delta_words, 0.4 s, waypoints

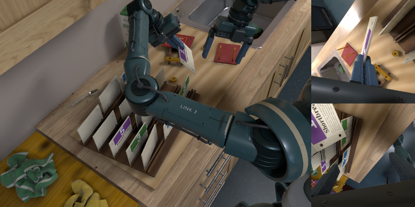R 155 636 720, -31 94 -16, 95 32 3, 102. L 28 664 817, 57 82 10, -82 57 0, 2. Base. Camera 878, -6 76 65, 100 8 0

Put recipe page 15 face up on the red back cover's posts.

R left 47 down 20 away 47 tipaway 2 ccw 2 tipleft 16 L right 4 up 3 away 6 tipnear 3 ccw 5 tipright 9 close 2 B500500500
